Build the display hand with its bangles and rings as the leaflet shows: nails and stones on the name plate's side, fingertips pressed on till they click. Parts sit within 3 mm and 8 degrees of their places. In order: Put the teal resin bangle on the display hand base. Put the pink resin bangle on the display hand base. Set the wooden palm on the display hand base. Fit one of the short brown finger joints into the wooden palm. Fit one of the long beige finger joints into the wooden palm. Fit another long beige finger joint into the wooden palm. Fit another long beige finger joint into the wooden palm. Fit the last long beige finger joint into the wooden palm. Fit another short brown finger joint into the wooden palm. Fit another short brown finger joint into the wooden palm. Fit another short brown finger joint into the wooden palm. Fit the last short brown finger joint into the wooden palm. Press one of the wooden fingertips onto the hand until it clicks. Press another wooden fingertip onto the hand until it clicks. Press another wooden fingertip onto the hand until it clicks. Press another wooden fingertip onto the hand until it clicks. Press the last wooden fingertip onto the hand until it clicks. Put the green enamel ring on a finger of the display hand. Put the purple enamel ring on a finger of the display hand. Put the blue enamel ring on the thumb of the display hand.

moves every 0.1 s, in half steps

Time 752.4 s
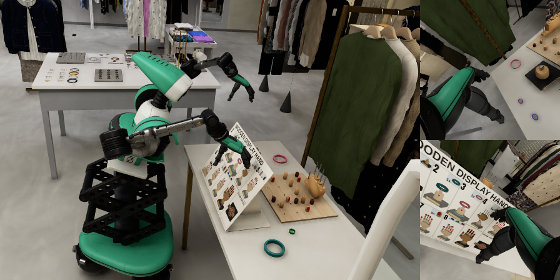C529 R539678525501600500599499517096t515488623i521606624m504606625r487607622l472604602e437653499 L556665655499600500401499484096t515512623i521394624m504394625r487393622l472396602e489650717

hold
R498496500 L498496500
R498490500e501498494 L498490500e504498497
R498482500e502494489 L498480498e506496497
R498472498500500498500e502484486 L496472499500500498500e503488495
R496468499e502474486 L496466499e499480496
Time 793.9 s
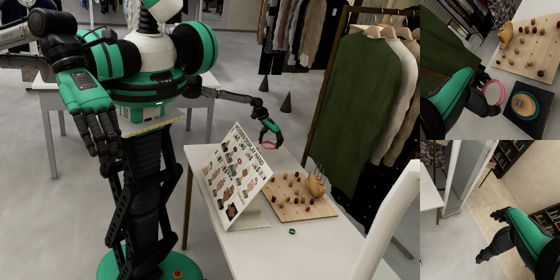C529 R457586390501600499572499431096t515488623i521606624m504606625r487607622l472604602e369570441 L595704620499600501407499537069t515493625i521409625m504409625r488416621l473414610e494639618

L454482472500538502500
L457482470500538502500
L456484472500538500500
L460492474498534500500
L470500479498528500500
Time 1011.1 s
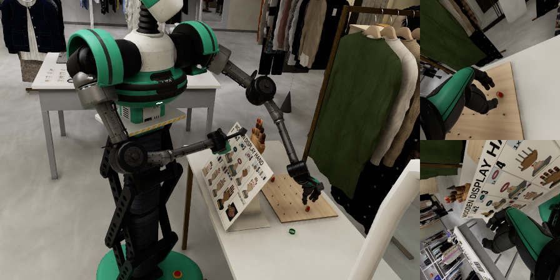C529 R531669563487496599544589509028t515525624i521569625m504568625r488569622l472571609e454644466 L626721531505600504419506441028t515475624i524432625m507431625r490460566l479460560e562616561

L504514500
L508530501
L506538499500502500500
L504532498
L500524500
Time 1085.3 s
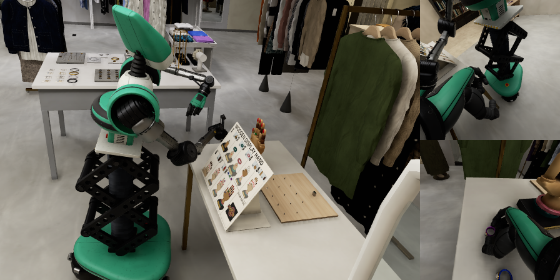C529 R560738655509587549598500481012t517528605i517567607m506544572r490540564l479539558e492693559 L491707689467594509525500597026t517482606i516425608m506457574r490460566l478461559e437652721

Rt500501500i500498500m500500497r500500497l500500498
Ri500499500m500500497r500500497l500500498
Rt500501500m500500497r500501498
Rt500502500i500499500l500501499 E498499
E482492
Ri500498500 E453478
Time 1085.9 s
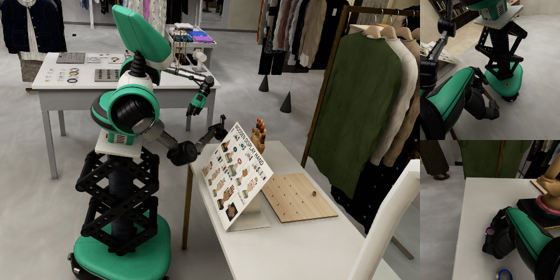C529 R560738655509587549598500481011t517529606i517566607m506544568r490541561l479540555e492693559 L491707689467594509525500597026t517482606i516425608m506457574r490460566l478461559e437652721

E417461
E387446
E371438
E374440
E396450
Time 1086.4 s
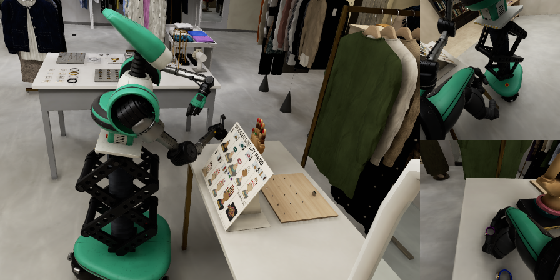C529 R560738655510587549598500481010t517529606i517566607m506544568r490541561l479540555e492693559 L491707689467594509525500597026t517482606i516425608m506457574r490460566l478461559e437652721

E432468
hold
hold
hold
hold
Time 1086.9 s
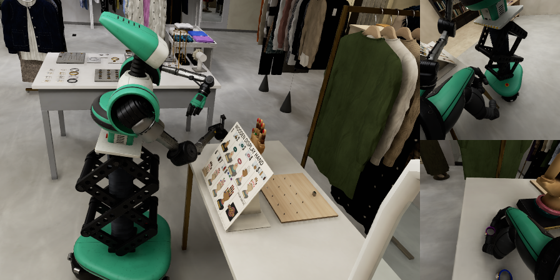C529 R560738655510587549598500481010t517529606i517566607m506544568r490541561l479540555e492693559 L491707689467594509525500597026t517482606i516425608m506457574r490460566l478461559e437652721

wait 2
R500492500
R500482500e514490493
R500466500500496500500e526482485
R502450500500490500500e536472477
R502424498502484500500e543462470
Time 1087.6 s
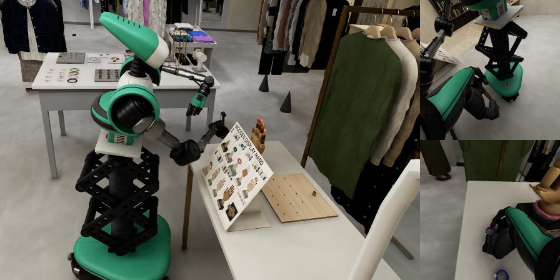C529 R560732655508587549599500484010t517529606i517566607m506544568r490541561l479540555e496690556 L491707689467594509525500597026t517482606i516425608m506457574r490460566l478461559e437652721

R502400498502480500500e543460470
R502386498500476500500t500502499i500497499e538460475
R502384500500474500500t501503499r500500499l500500499e534460483
R504382501500474500500m500501499r500501498l500500498e532456486
R504382501502474500500t501504499i501497499m500501498e531454490
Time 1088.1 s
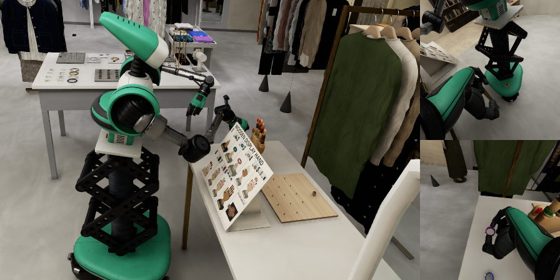C529 R560705655499586550600499503010t518529606i517565607m506544567r490541560l478541554e505680550 L491707689467594509525500597026t517482606i516425608m506457574r490460566l478461559e437652721

R505382497502474500500t500502499i500498499e528450492
R508384489500470500500t500501500
R515392477500466500500m500499501r499500501l501500501
R522406462502462500500m500499502
R530426447502462500500t500502499r500499501
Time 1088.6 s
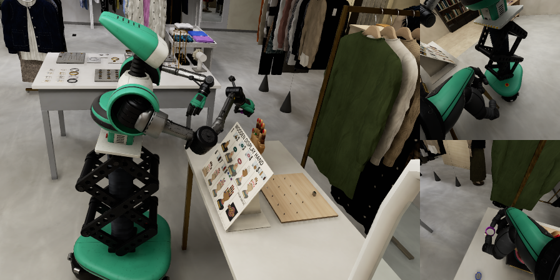C529 R562678651485586549595499530010t518529606i518565607m506544567r490542560l479540554e512668546 L491707689467594509525500597026t517482606i516425608m506457574r490460566l478461559e437652721

R534444438502460500500
R537464430502460498500
R540476425502460498500
R544488419502460500500
R544490417500460500500i500498500
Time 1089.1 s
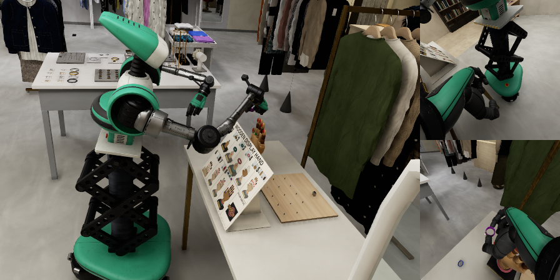C529 R570669633470586542580498560010t518529606i518565607m506544568r490541560l479540554e514663539 L491707689467594509525500597026t517482606i516425608m506457574r490460566l478461559e437652721

R544492417500460498500t500503499
R544494419500460498500
R540498427502464498500t500504499i501497499m500500499r500501499
R531504441502470498500i501496498m500501498l500500499
R518514463500480500500t500504499r500501498l500501498
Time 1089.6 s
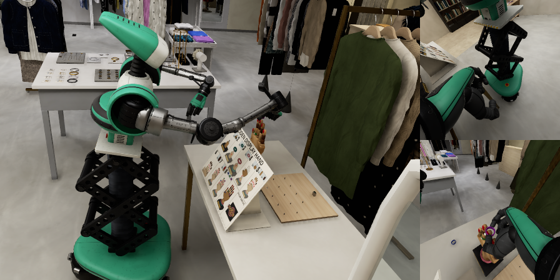C529 R580668613459585532557497582010t517530606i518565608m506544567r490542559l479540554e516654541 L491707689467594509525500597026t517482606i516425608m506457574r490460566l478461559e437652721

R508518483498490500500i500495498m500501497r499501497
R501514496t500505498l500501498
Rt500503499i500497499l500500499
Rt500502499i500498499m500499501r500499501l500499501
Rm500499503r500499502
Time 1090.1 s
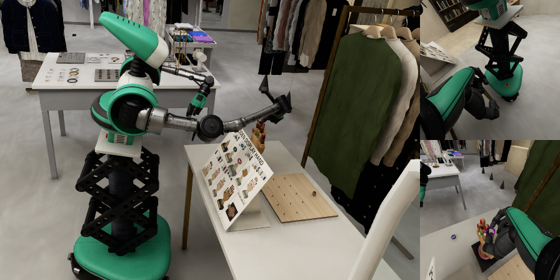C529 R580671611458586529553497585010t517530606i517565608m506545564r490542557l478541552e516652542 L491707689467594509525500597026t517482606i516425608m506457574r490460566l478461559e437652721

Rr500499503l501499502
Rm500500502l501500502
hold
hold
Re502494492
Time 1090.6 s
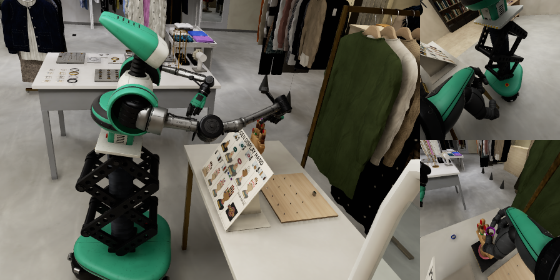C529 R580671611458586529553497585010t517529606i517565607m506544567r490541560l479541554e516652542 L491707689467594509525500597026t517482606i516425608m506457574r490460566l478461559e437652721

Re503484484
Re504478480
Re504474480
Re504474482
Re503472484
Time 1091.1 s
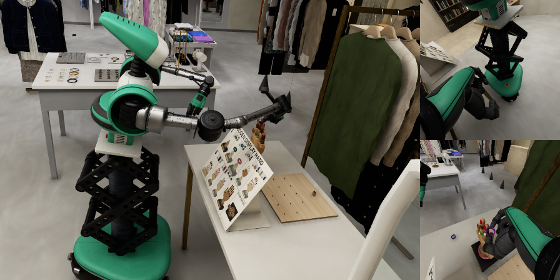C529 R581671611458586529553498585010t517529606i517565607m506544567r490541560l479541554e517647538 L491707689467594509525500597026t517482606i516425608m506457574r490460566l478461559e437652721

Re501472486
Re501472488
Re500470490
Re499470494
R500500500e499470496
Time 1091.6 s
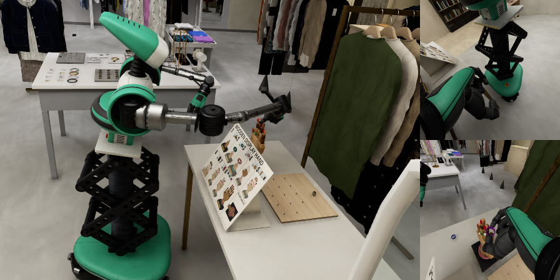C529 R581671611458586529553497585010t517529606i517565607m506544567r490541560l479541554e517640535 L491707689467594509525500597026t517482606i516425608m506457574r490460566l478461559e437652721

Re498472498
hold
hold
hold
R503504496500502500500
R505508495500504500500
